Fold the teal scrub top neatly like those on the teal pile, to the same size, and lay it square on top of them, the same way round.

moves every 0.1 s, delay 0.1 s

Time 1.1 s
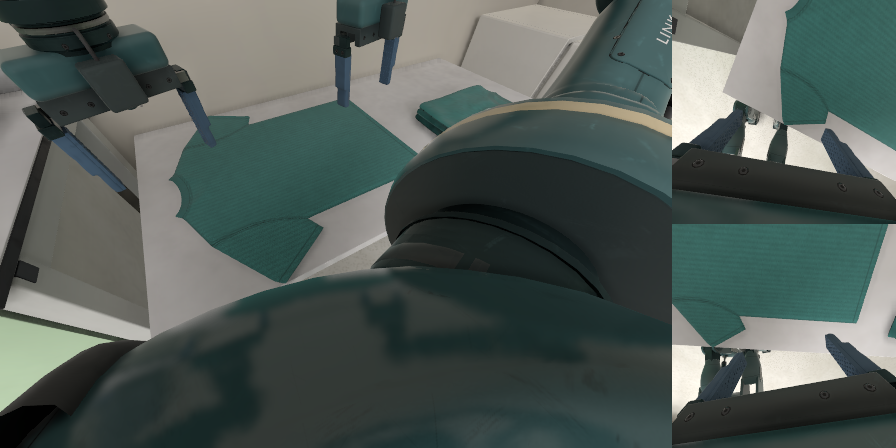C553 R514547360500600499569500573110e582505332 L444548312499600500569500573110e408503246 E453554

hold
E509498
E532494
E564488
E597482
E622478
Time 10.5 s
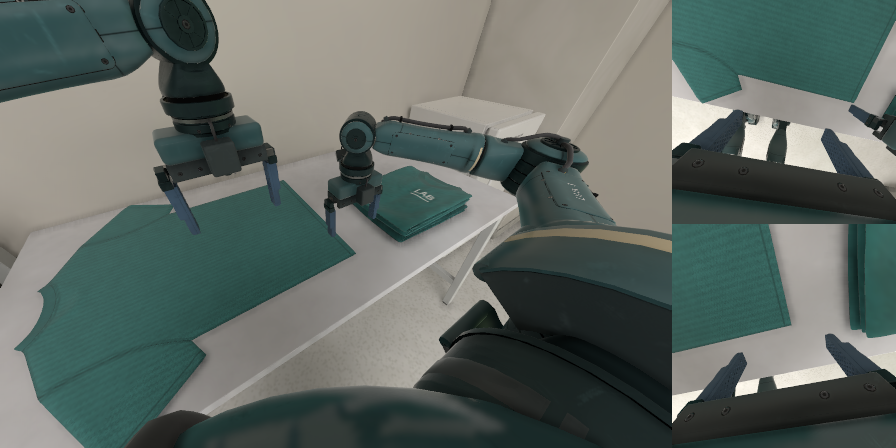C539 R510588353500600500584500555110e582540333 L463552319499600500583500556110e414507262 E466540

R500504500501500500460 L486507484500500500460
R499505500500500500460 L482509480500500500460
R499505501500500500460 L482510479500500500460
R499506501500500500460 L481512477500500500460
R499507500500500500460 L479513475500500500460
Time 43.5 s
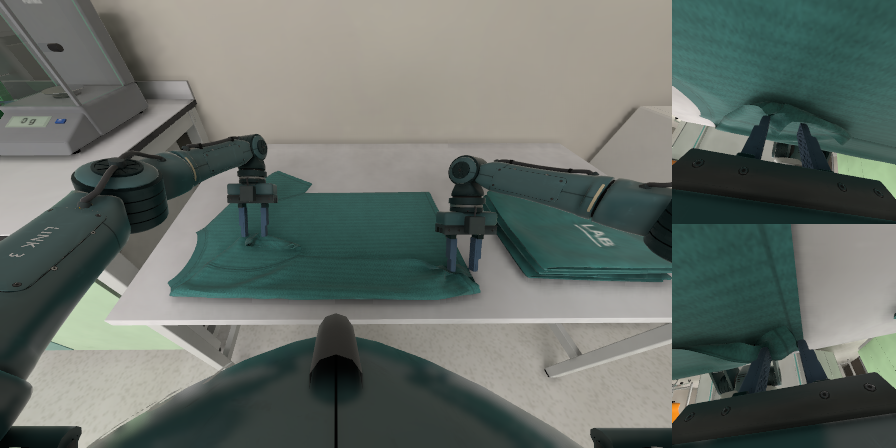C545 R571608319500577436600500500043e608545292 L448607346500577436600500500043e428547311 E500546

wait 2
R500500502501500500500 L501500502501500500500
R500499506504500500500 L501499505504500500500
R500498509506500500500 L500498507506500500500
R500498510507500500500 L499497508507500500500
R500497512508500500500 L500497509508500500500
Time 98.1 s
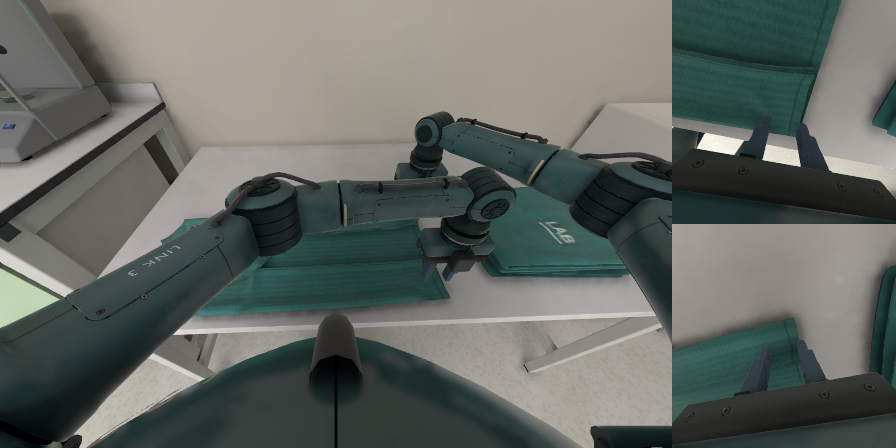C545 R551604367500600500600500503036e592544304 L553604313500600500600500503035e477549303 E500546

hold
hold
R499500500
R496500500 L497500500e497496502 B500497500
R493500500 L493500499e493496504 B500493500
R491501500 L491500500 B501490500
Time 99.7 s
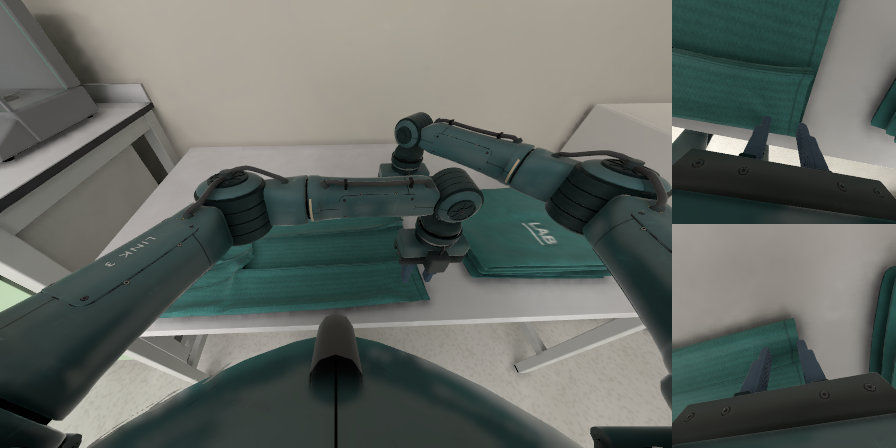C545 R540604366500600500600500503036e585545306 L542604312500600500600500503035e466549308 E500546

hold
hold
R500502500500500500504 L500502500500500500504
R500504500 L500504500
R500506500 L500506500
R500506500 L500506500
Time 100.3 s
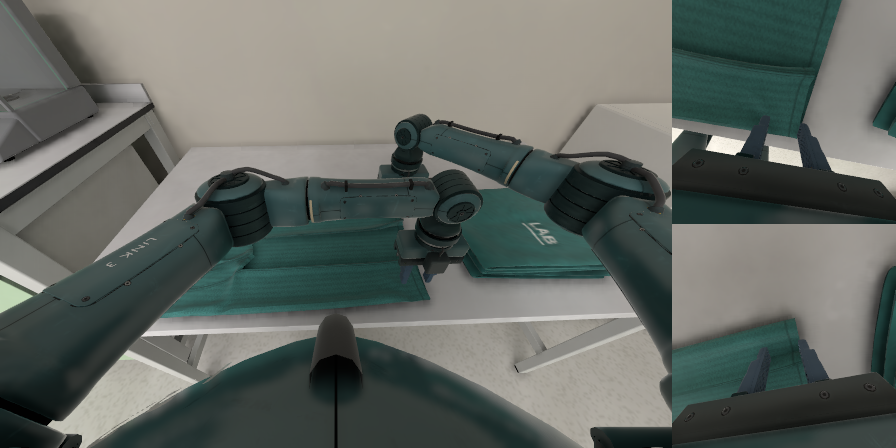C545 R540605366500600500600500503040e585545306 L542605312500600500600500503039e466550308 E500546

R500507500 L500507500
R500507501 L501507500
R500508501 L501508500
R500508500 L500508499
R500508500 L500508499
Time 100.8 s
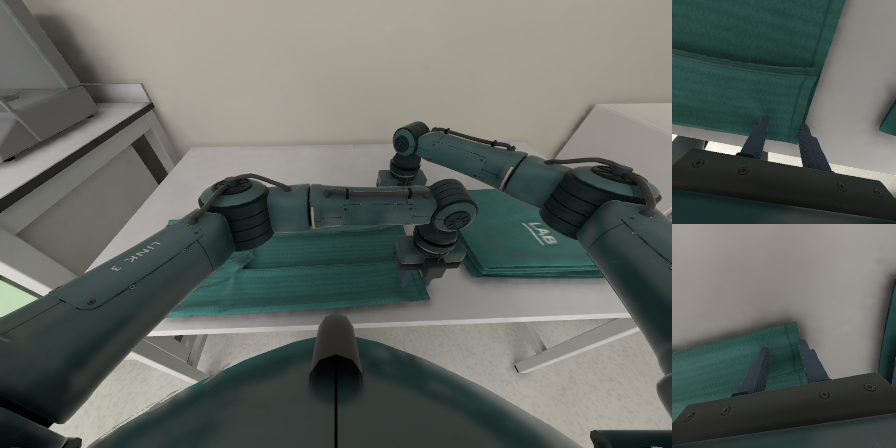C545 R540609366500600500600500503040e585547306 L542609312500600500600500503039e467552307 E500546

R500508500 L500508500
R500507500 L500507500
R500506500 L500506500
R500506500 L501506500
R500505500 L501505500
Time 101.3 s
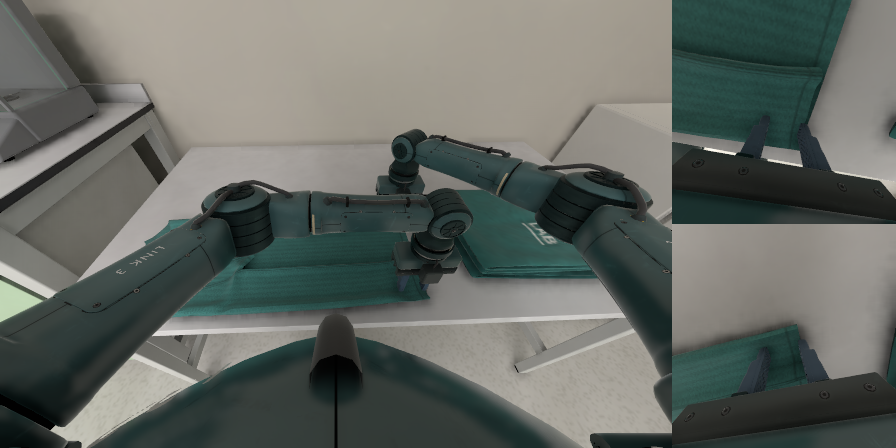C545 R540613367500600500600500503040e584549306 L542613312500600500600500503039e467554307 E500546

L500503500
R500503500
hold
hold
R500503500500500500495 L500502500500500500495
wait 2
R500503500
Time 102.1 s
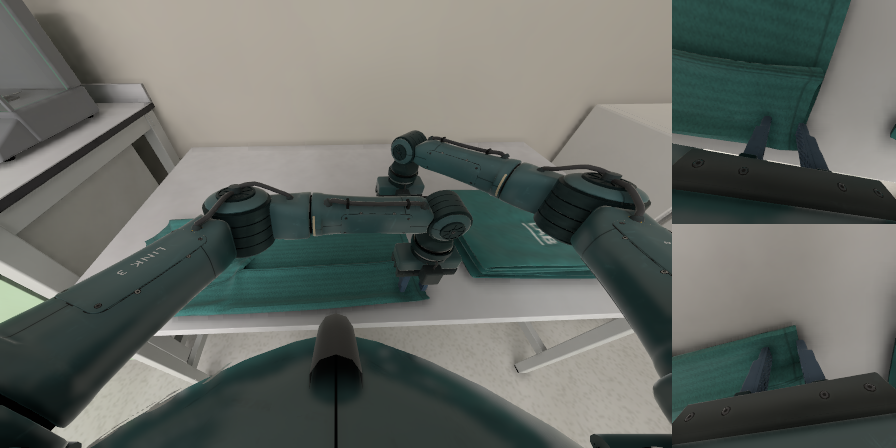C545 R540614367500600500600500503035e584550306 L542614312500600500600500503035e467555307 E500546

R500503500499500500495 L500502500500500500495
hold
hold
hold
R500503500500500500495 L499502500500500501496
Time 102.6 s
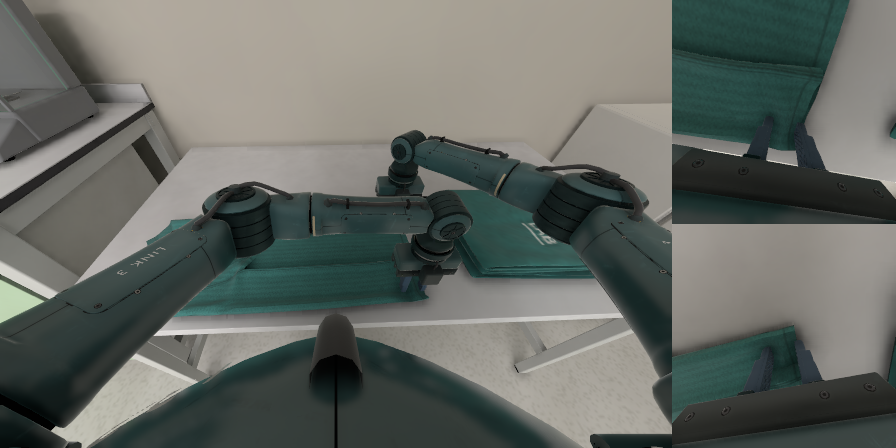C545 R540614367500600500600500503031e584550306 L542614312500600500600500503030e467555307 E500546

hold
hold
hold
R500503499500500500495 L500503500499500500494
hold
hold
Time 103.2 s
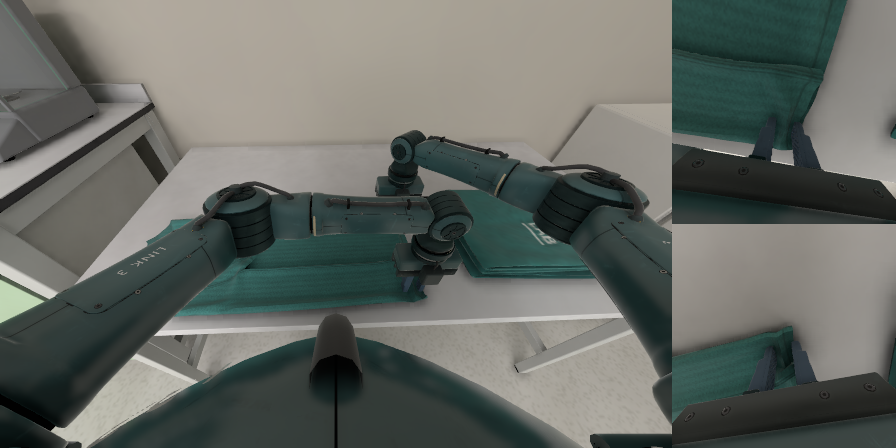C545 R540613367500600500600500503022e584550306 L542614312500600500600500503021e467555307 E500546

hold
R501503500499500500495 L499502500500500500495
hold
hold
R500503500500500500500
R500503500500500500495 L500502501500500500495
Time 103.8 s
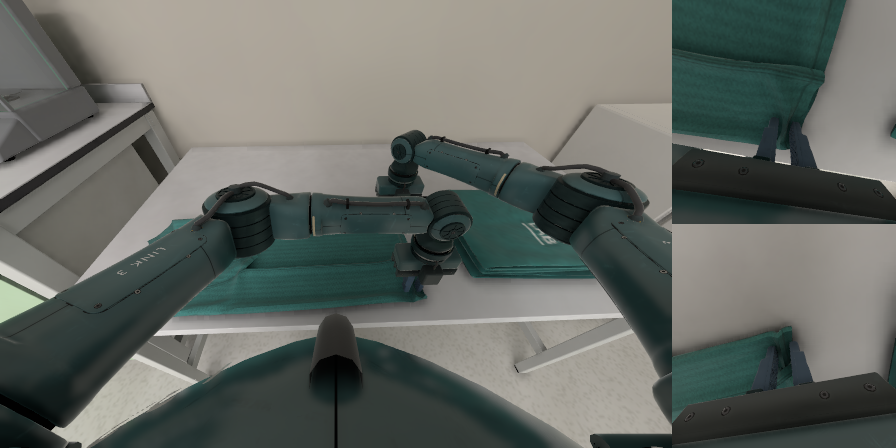C545 R540613367500600500600500503017e584550306 L542614312500600500600500503017e467555307 E500546

hold
hold
hold
R501504499500500500493 L500502500500500500494
R501504499500500500493 L500502500500500500494
hold
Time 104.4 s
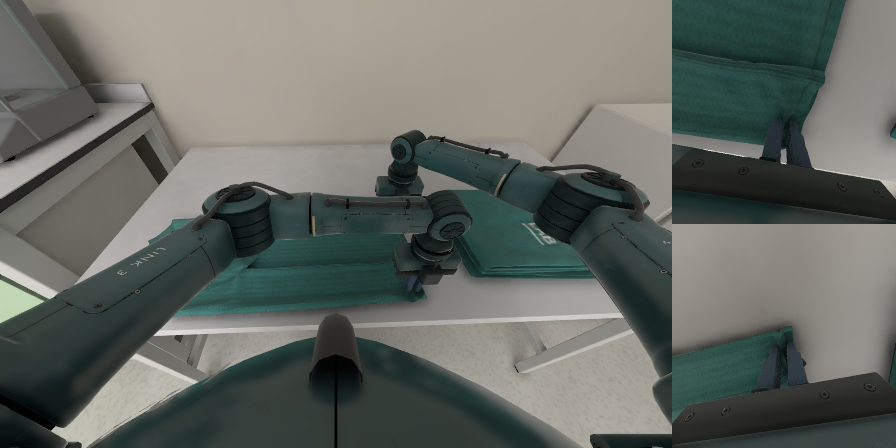C545 R540613367500600501600500503008e584550306 L542614312500600500600500503004e467555307 E500546

L499502500500500501495
hold
hold
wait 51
L500502500499500500518
hold
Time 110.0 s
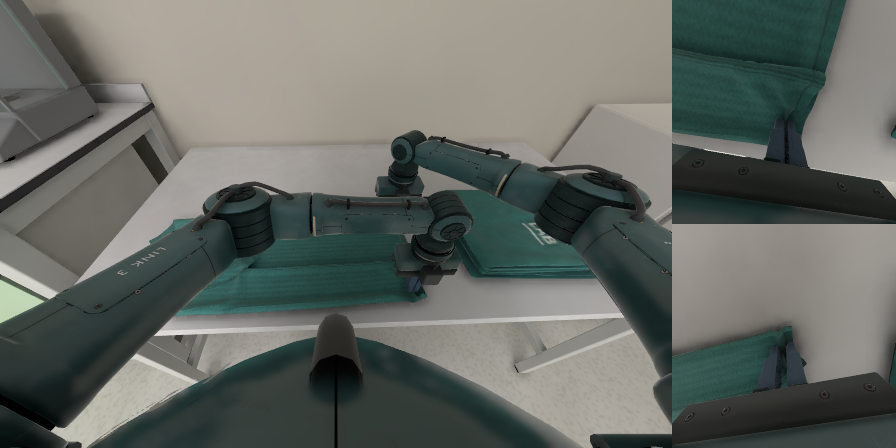C545 R540613367500600501600500503008e584550306 L542614312500600500600500503002e467555307 E500546

hold
hold
L500502501500500500520
hold
hold
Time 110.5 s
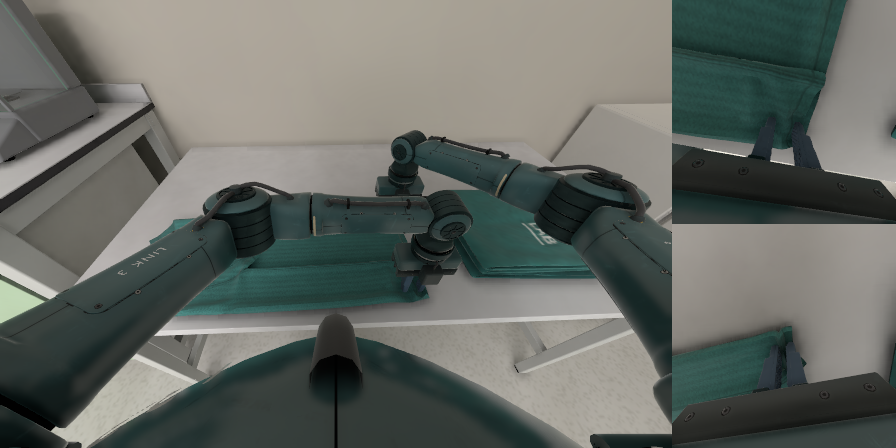C545 R540613367500600501600500503008e584550306 L542614312500600500600500503028e467555307 E500546

hold
L500502500500499500507
L500501500
L501498500500500501500
L502496500
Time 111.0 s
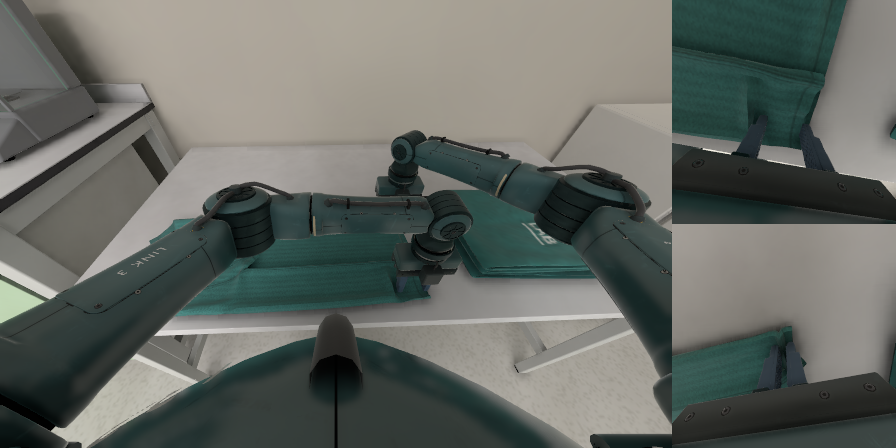C545 R540613367500600501600500503008e584550306 L542614312500600500600500503045e467555307 E500546

L502494500500500501500
L502493501500500502500
L502494501
L502497500
L502500501500500501500
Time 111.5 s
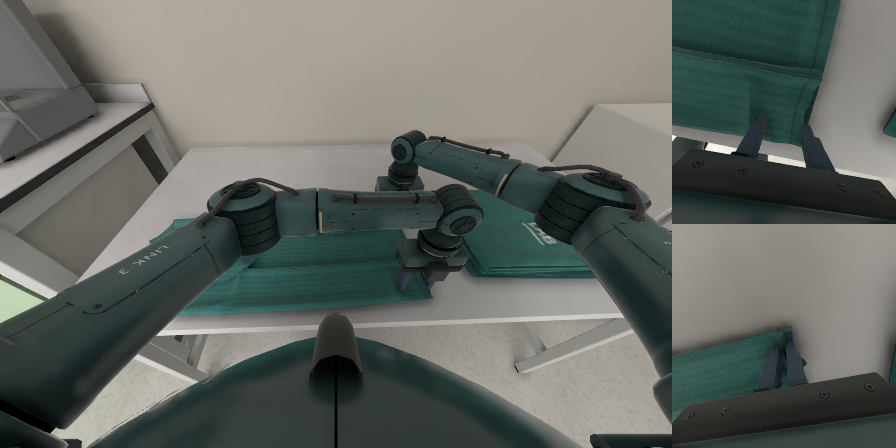C545 R540613367500600501600500503008e584550306 L544610312498600500600502503046e469553306 E500546

L503502501
L503504501500500501500
L502506501499500501500
L502507500
L501507500500500501500
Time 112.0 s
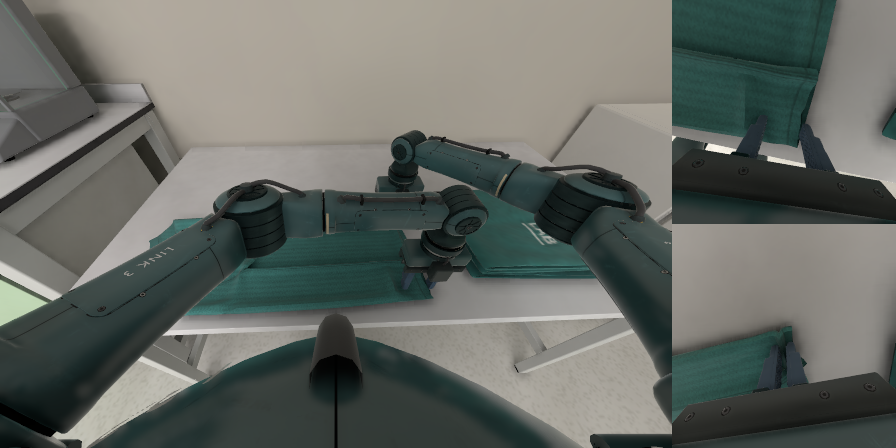C545 R540613367500600501600500503008e584550306 L545612313496600500600504503046e472553305 E500546

L501507501
L500505500
L500503500
hold
hold
L500503500500500501494
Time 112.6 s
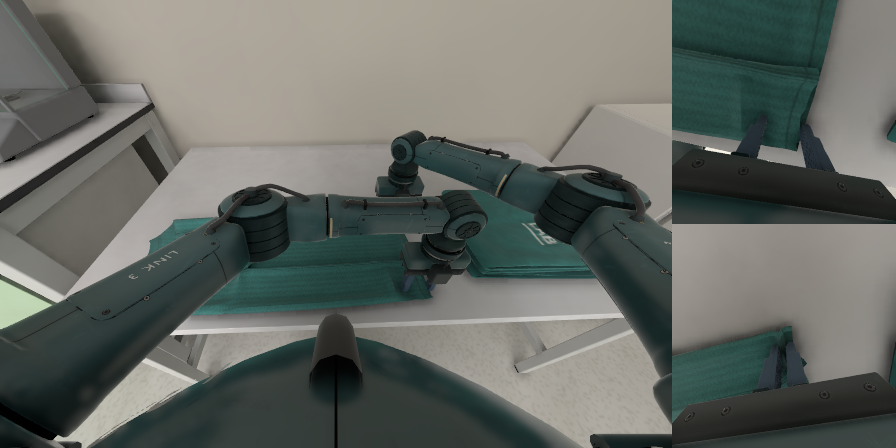C545 R540613367500600501600500503008e584550306 L545614313495600500600505503046e473554305 E500546

hold
hold
hold
L499503500500500500495
hold
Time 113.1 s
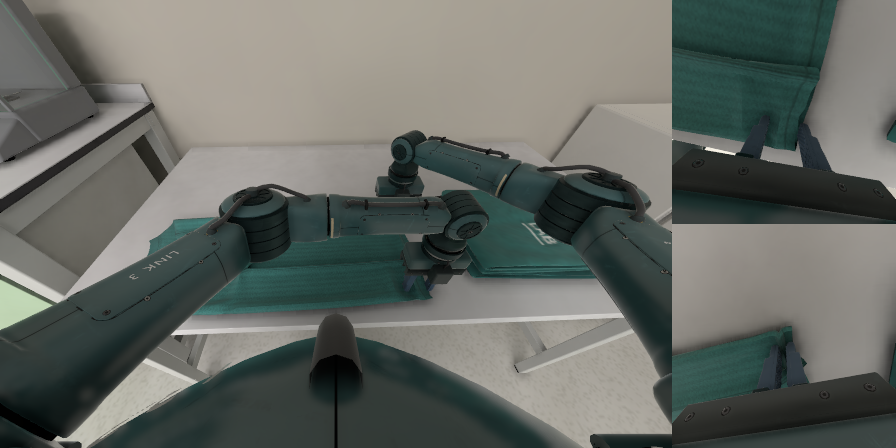C545 R540613367500600501600500503008e584550306 L545614313495600500600505503035e473554305 E500546

hold
L499503500499500501495
hold
L500503500500500500500
L500503500500500500494
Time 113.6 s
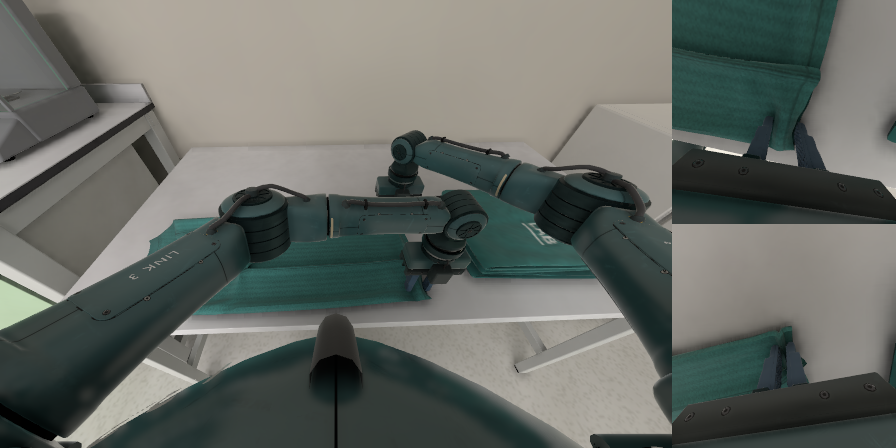C545 R540613367500600501600500503008e584550306 L545614313495600500600505503031e473554305 E500546

L499503500
hold
L499503500500500500495
hold
hold
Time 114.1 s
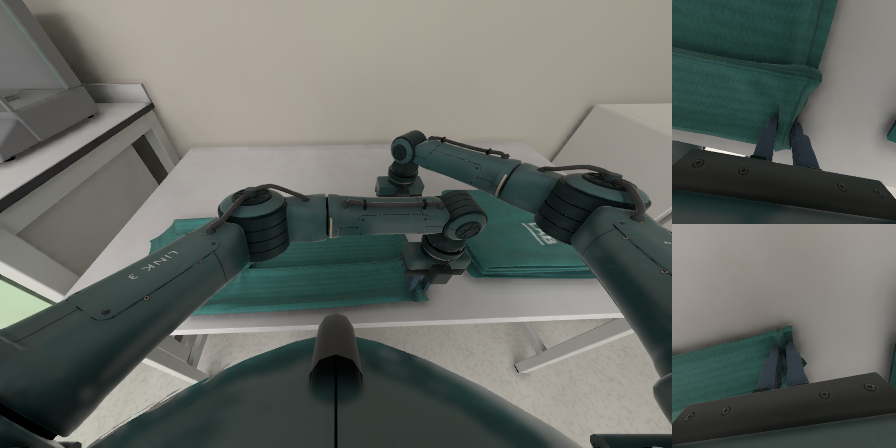C545 R540613367500600501600500503008e584550306 L545614313495600500600505503021e473554305 E500546

hold
L500503500500500501494
hold
hold
hold
L500503500499500500492
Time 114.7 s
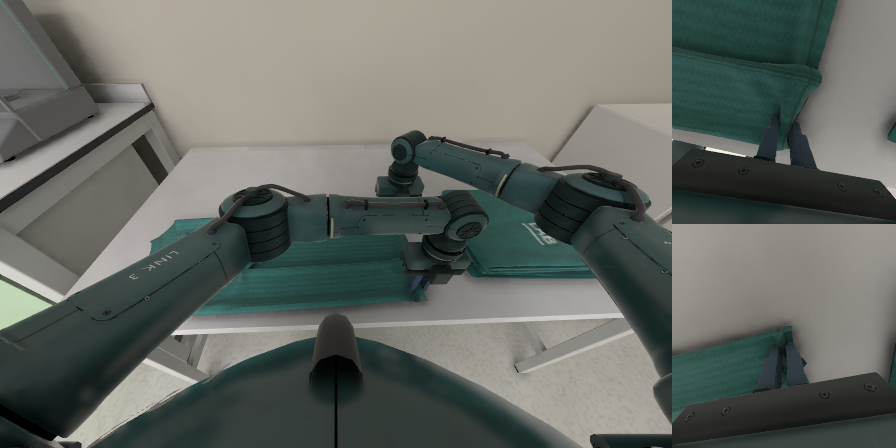C545 R540613367500600501600500503008e584550306 L545614313495600500600505503016e473554305 E500546

L500503500499500500492
L500503500500500500495
L500503500500500500495
hold
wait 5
R500497500499500501500 L499496500500500499500
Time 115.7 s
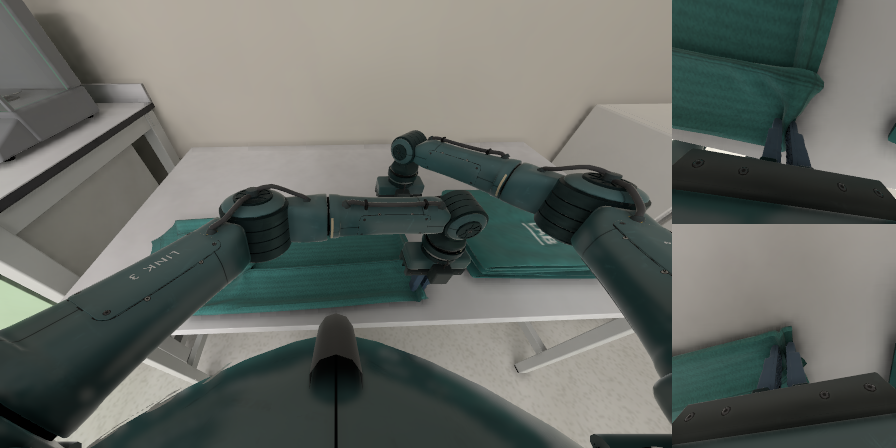C545 R540613367500600501600500503008e584550306 L545614313494600500600506503007e473554305 E500546

R498490499 L497489500500500498500e492493505
R496484499500500501500 L496483500500500497500e489489507
R495480499500500502500 L495480500500500497500e489491506
R495479500500500503500 L494479499500500497500e488492506
R493479500 L492478500500500497500
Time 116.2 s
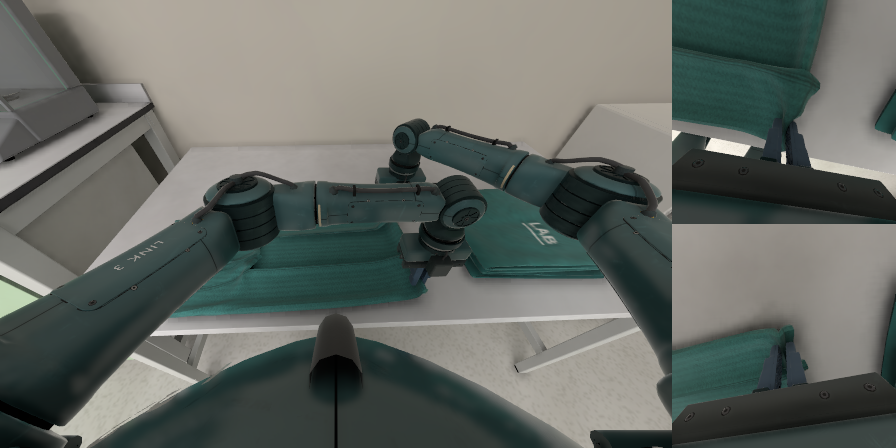C545 R538606366497600500600503503008e585547306 L543606313499600500600501503007e469551307 E500546

R491478499499500502500 L491476500500500497500
R490476499499500503500 L491475499500500497500
R490476499500500503500 L489475499501500497500
R488475499500500503500e497486502 L487475500501500497500
R486475499500500503500 L486474500500500496500
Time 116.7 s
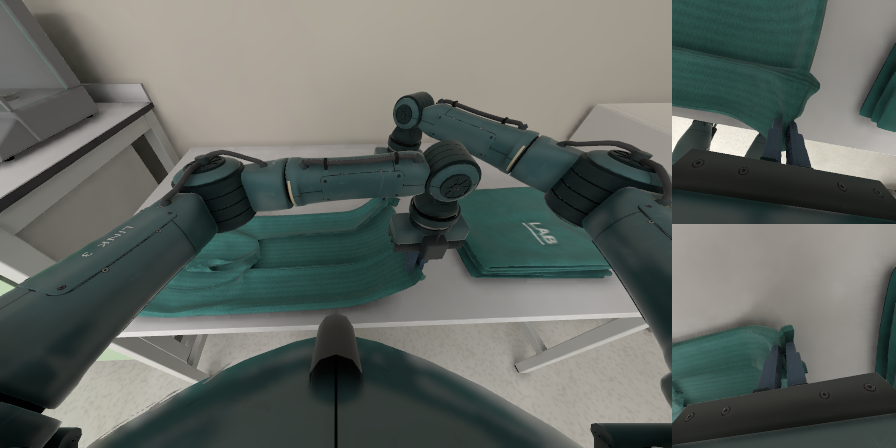C545 R533593366492600500600508503008e584542307 L538592312505600501600495503007e461545310 E500546

R484474499500500503500 L485474499500501496500
R483474499500500504500 L483474499500501496500
R482475499499500504500 L481474499500500496500
R480475499499500503500 L480475499500500496500
R478476499500500503500 L478476499500500496500
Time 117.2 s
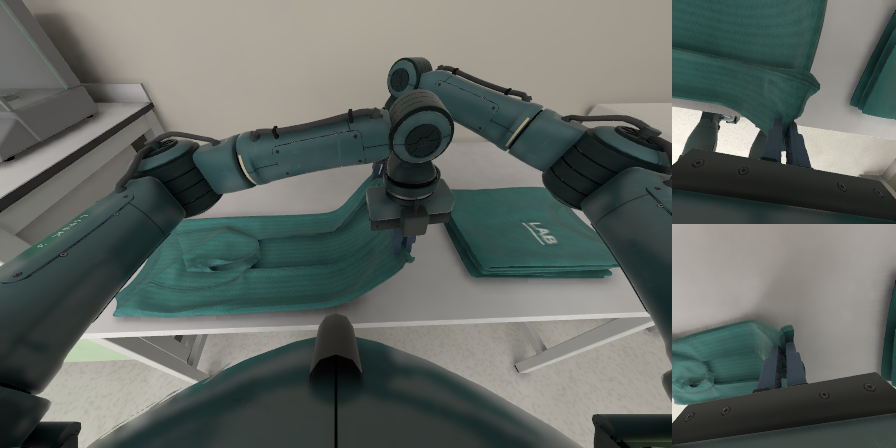C545 R523577365486599499599514503008e578535309 L527577312513599501599487503007e446540313 E500546

R478477499500500504500 L477477498500500496500
R477478498500500504500 L476478499500500496500
R476479498500500504500 L475479499500500496500e470492498
R475480499500500504500 L474480499500500496500
R474481499500500504500 L474481498501500496500
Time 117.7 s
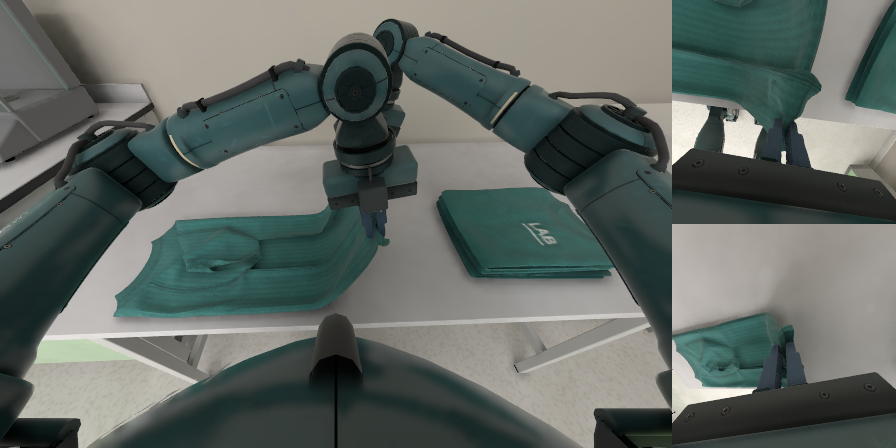C545 R510566365478598499598522503008e570530311 L514565311522598501598478503007e431538312 E500546

R473483499500500503500 L473483498500500496500
R473484499500500503500 L473485499500500496500
R473485498500500504500 L473486499500500496500
R474488498500500504500 L473488498500500496500
R474489498500500503500 L474490498500500496500
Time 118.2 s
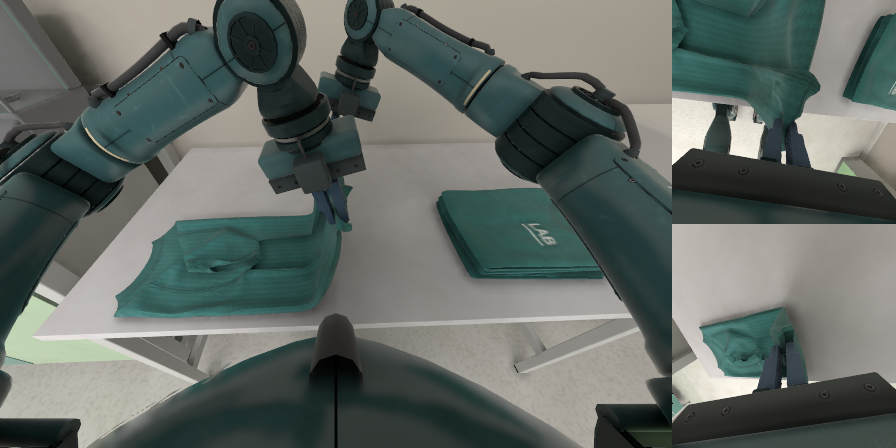C545 R496558364473596499596527503008e561527311 L501557310529596501596471503007e418537309 E500546

R474490499500500503500 L474491499500500496500
R475491499500500503500 L475492499500500496500
R476493499500500503500 L476493498500500497500
R476494499500500503500 L477494498500500497500
R478495499500500503500 L478496499500500497500
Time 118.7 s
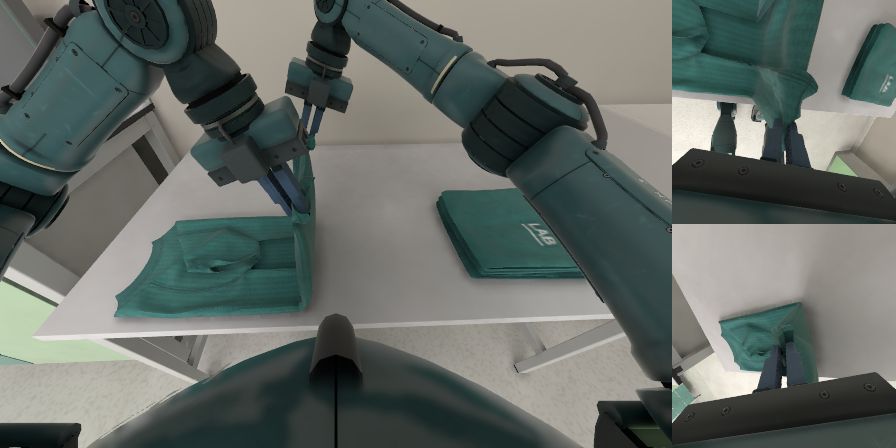C545 R482553363468595499595532503008e549524311 L487552309536593501593464503007e403539302 E500546

R480496499500500503500 L479497499500500498500
R481497499 L481497499500500498500
R482497499500500502500 L483498499500500498500
R483498499 L484499499500500498500
R487499499500501502500 L486499499500500498500
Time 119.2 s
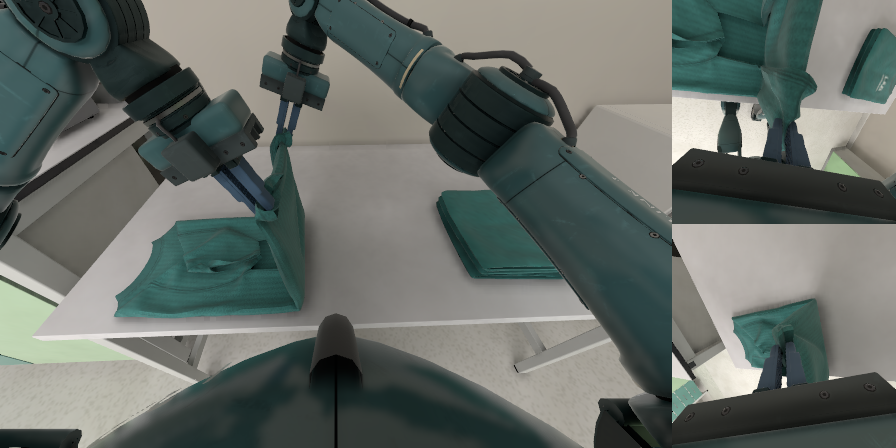C545 R472551363464593498593536503008e538522309 L476550309541591501591459503007e392542295 E500546

R492499499 L492500499
L498500500
hold
hold
hold
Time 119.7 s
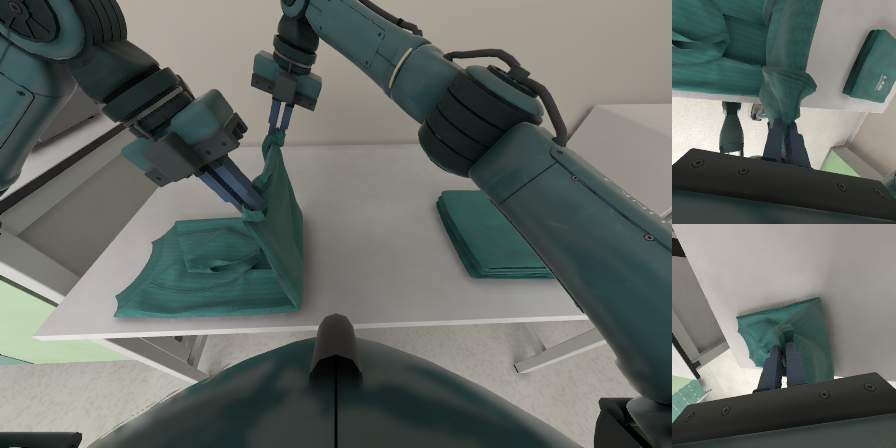C545 R469551363462593499593538502008e535522308 L473550309542591501591458503007e389542291 E500546

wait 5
R501500501 L501500500
R502500501 L502500500 B500501501
R503500500 L503499500 B500502501
R504500499 L503499500 B501503501
R506500499 L505500500 B501504502
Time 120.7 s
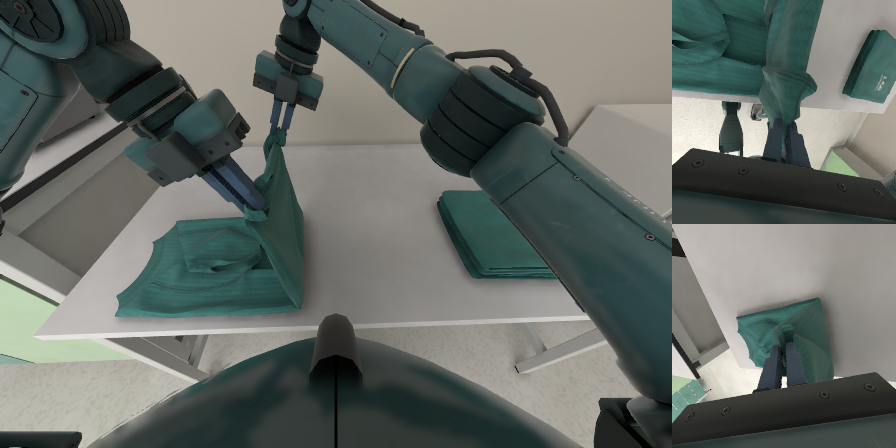C545 R469551363462593499593538502008e536522308 L474550309542591501591458503007e389542292 E500546

R507500500e510498502 L507500500500501499500 B501505503
R508500500500501500500 L507500499 B501505503
R510499500 L508500499500501500500 B501506504
R512500499 L510500499 B502507504
R512500499500501500500 L511500499500501500500 B502508505
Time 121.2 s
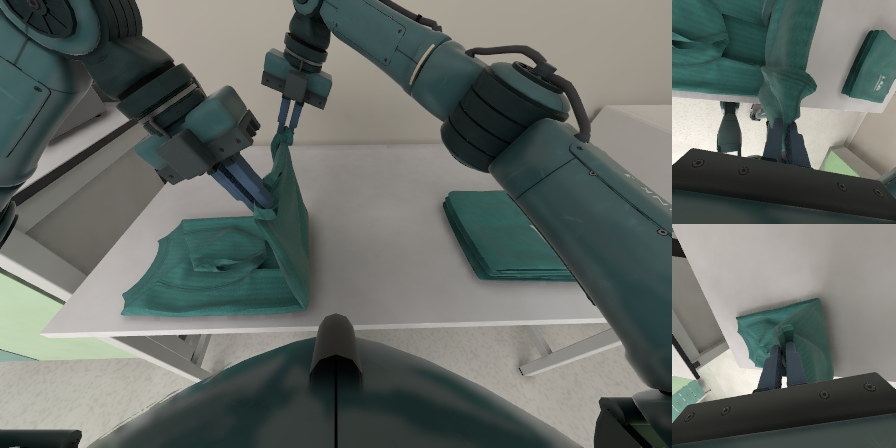C545 R474550363462593499593538501008e542521309 L477550309542591501591458502007e392542294 E500546

R513500500 L512500499 B502509505
R515499499500501500500 L513500499500501499500 B502510505
R516500498500501500500 L513500499500501499500 B502510506
R517500499500501500500 L515500499500502500500 B502511507
R519500499500501500500 L516499498 B502511507
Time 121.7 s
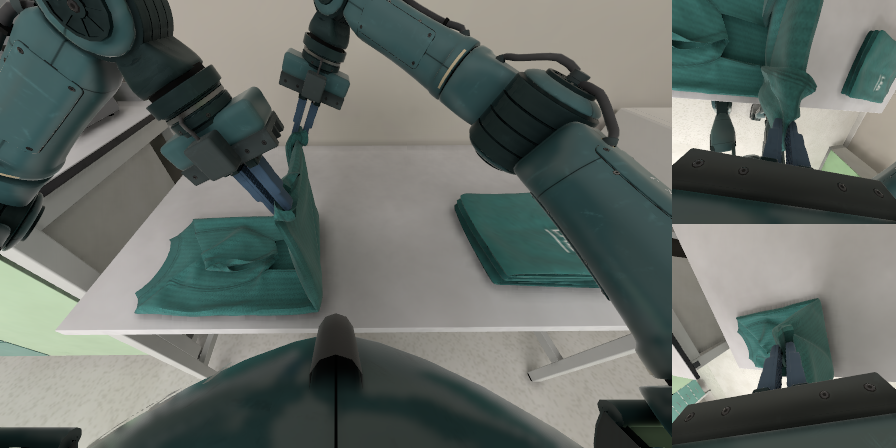C545 R482550362463593500593537500008e552523311 L484550308543591500591457500007e397541299 E500546

R519499498500502500500 L516499498500501500500 B502512506
R520500498 L517500498500502499500 B503513507
R521500498500501500500 L518500498 B503514508
R522500498500502500500 L518500498500501500500 B503514508
R523500497e524500497 L520499497500502500500 B503514508
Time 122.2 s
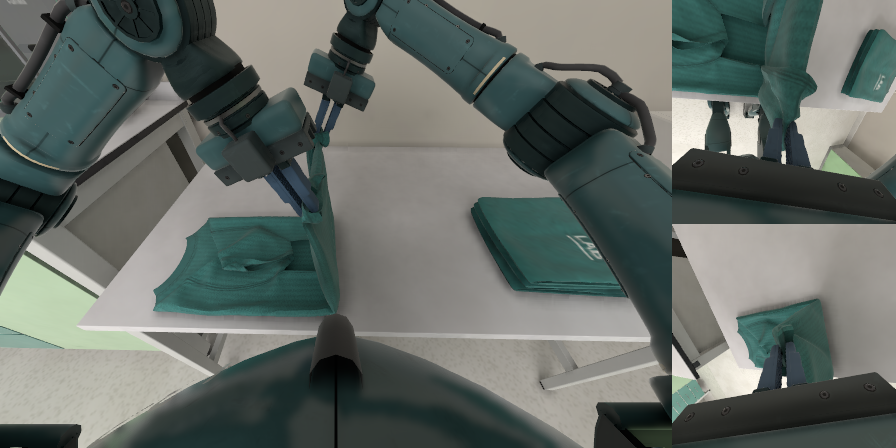C545 R492550361463593501593537498008e564525311 L493550307542591498590458497007e405540303 E500546

R523500497500502500500 L521500497 B503514509
R523500497 L520500497500502499500 B503515509
R525500496499502500500 L521499497 B503516509
R525499496 L521499497500502500500 B503516509
R525499496500502500500 L521500496500502500500 B503516509
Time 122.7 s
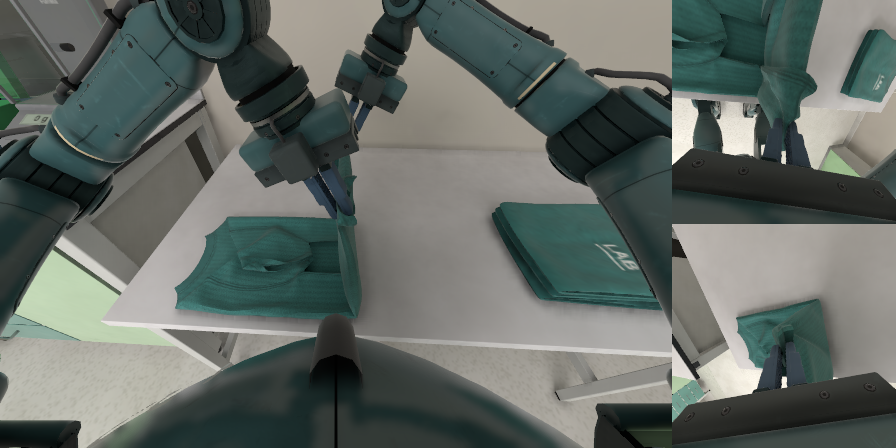C545 R507550359463593502593537493008e578527309 L506550305542591497590458494007e417537309 E500546

R525500496 L522500496500502499500 B503516509
R525500496500502500500 L522500496500502499500 B503516509
R526500496500502500500 L522499496500502500500 B503516510
R527500495500502500500 L523499495500502500500 B504517510
R526500495500502500500 L522500495 B504517510
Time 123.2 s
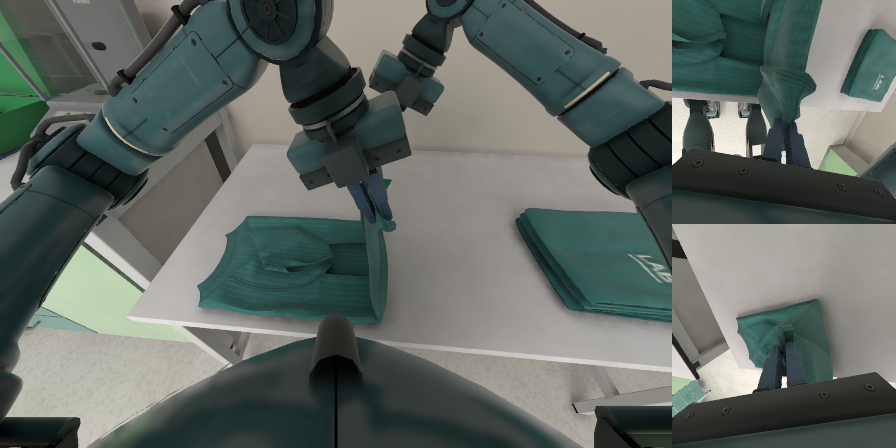C545 R520550357463593504592537491008e588529305 L517550303542591495590458491007e427536311 E500546

R525500495e520500489 L521500496500502499500 B503517509
R525500494500502500500 L522499495 B503517509
R525499494 L522499494500502500500 B503516510
R525500495499502500500 L522500495500502500500 B503516510
R525501495499502500500 L521500495500502500500 B503516509
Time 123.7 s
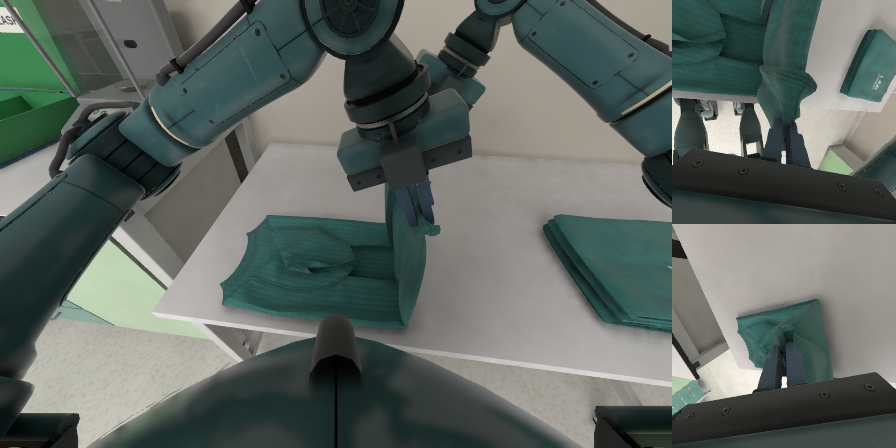C545 R535550353463593505592537487008e600530298 L530549299542591494590458487007e440533313 E500546

R524500494500502500500 L521499495500502499500 B503516509
R524499494 L520499495500502499500 B503516509
R524500494500501500500 L520500494500502500500 B503515509
R522500494500502500500 L519500494 B503514508
R522500494500502500500 L519500494500501500500 B503514508
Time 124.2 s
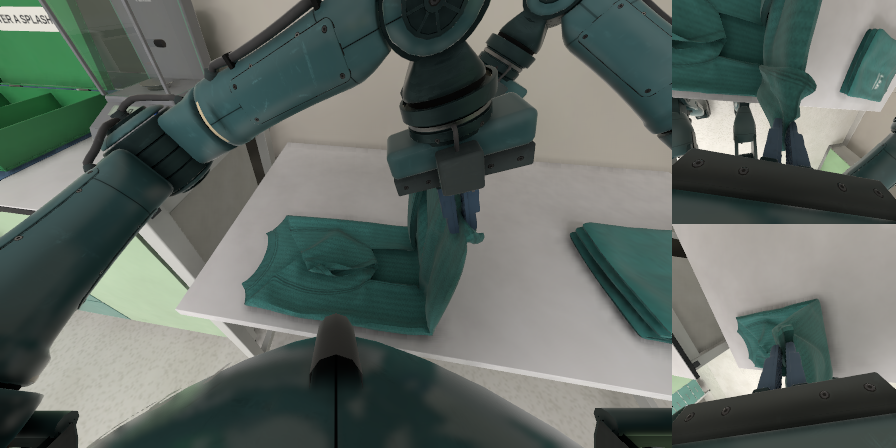C545 R547550350463593506591537484008e608531292 L540549297542591493589458484007e450531312 E500546

R521500494 L518499495500502499500 B503514508
R519500494500501500500e511498489 L517499495500502499500 B503513508
R519500495500502500500 L517500495 B503513507
R519500495500502500500 L516500495500501500500 B503512507
R517500495 L514500495500502500500 B502512507
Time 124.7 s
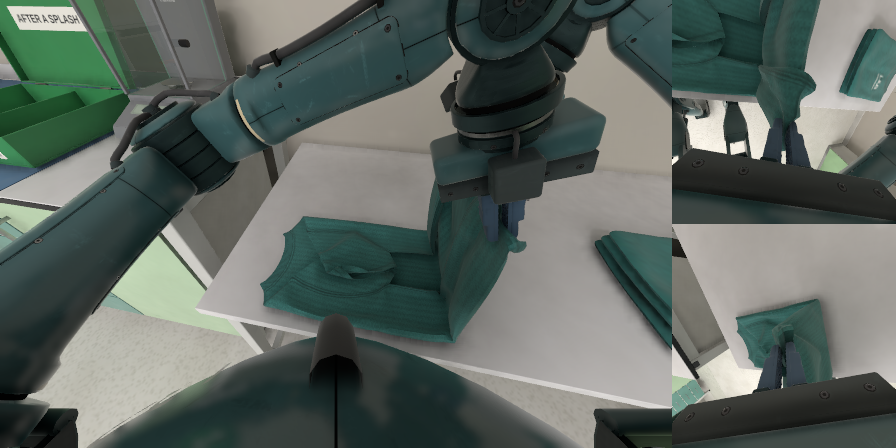C545 R559550347463593508591538481008e615532286 L550549294542591492589458482007e459530311 E500546

R516500495500501500500 L514500495 B502511506
R515500495 L513500495500501500500 B502510506
R514500495500501500500 L512500496 B502509506
R513500496 L511500497500501499500 B502509505
R512500496500501500500 L510499497500501499500 B502508504
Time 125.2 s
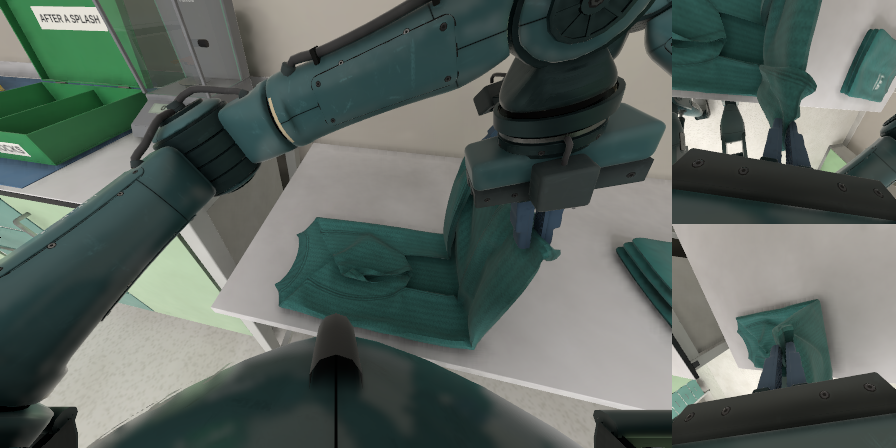C545 R567550344463593508590538480008e619533280 L558549291541591491589458480007e466529309 E500546

R511500497 L509499497500501500500 B501507504
R509500497500501500500 L508500497500501500500 B501506504
R508500497 L507500497 B501505503
R506500498500501500500 L506500498 B501504502
R505500498 L505500499 B501504502
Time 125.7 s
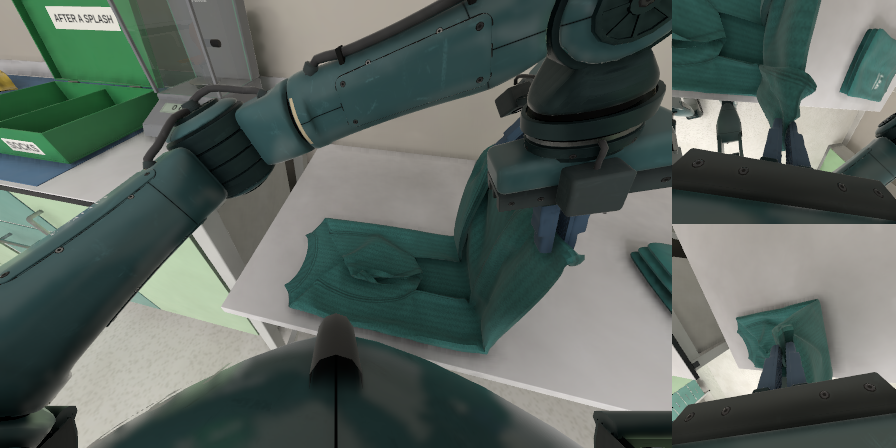C545 R573550343464593509590537478008e622533277 L563549289541591490588458478007e471528307 E500546

R504500498 L503500499500501500500
R503500499 L502500499 B500502501
hold
hold
hold
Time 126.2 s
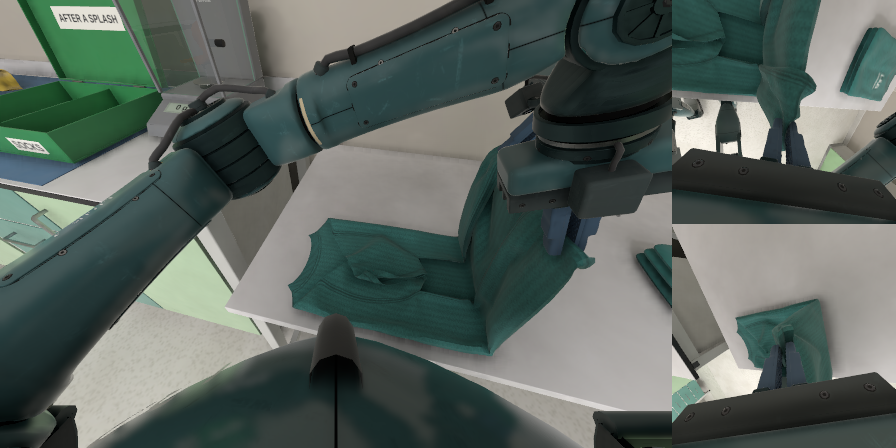C545 R575550342464593509590537478008e622533276 L564549289541591490588458478007e472528306 E500546

hold
hold
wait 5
R496496501500500499500 L496496501
R491492502499500498500 L491491502
R488490502499500497500 L487489503500500499500
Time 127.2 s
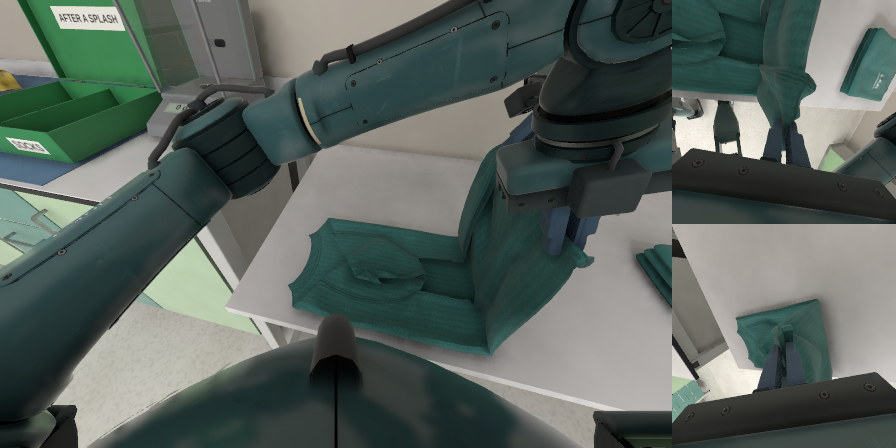C545 R574549342464593509590537478008e622533276 L563549289541591490588458478007e471528307 E500546

R487489503500500497500 L487490502
R486489503499500497500 L485489503500500499500
R484490503499500497500 L484489503
R482493504499500496500 L482491505
R481495504499500496500 L481493504499500499500
